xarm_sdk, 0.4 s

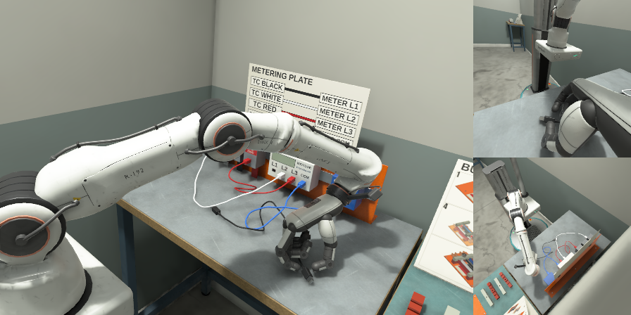R 526 -307 12, -32 -28 -90, -68 73 1, 13, tips 24 43 155, 25 92 157, 9 62 105, -14 58 92, -30 56 84. Base. Camera -100 -543 596, 72 55 -42, 63 -77 8
arm.set_servo_cartesian([525.6, -306.6, 12.3, 179.5, -25.2, -136.9])
arm.set_gripper_position(81)
arm.move_thumb(24.4, 42.5, 154.6)
arm.move_index(24.8, 92.0, 156.6)
arm.move_middle(9.1, 61.6, 104.9)
arm.move_ring(-13.8, 58.1, 92.1)
arm.move_little(-30.2, 55.7, 84.3)
base.move(0.0, 0.0, 0.0)

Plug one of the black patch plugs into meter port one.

arm.set_servo_cartesian([538.3, -314.2, 21.1, 179.6, -25.6, -149.9])
arm.set_gripper_position(85)
arm.move_thumb(24.4, 41.4, 154.6)
arm.move_index(25.3, 92.0, 156.3)
arm.move_middle(9.1, 61.7, 105.1)
arm.move_ring(-13.8, 57.1, 93.4)
arm.move_little(-29.8, 55.8, 84.5)
base.move(0.2, 0.0, 0.0)
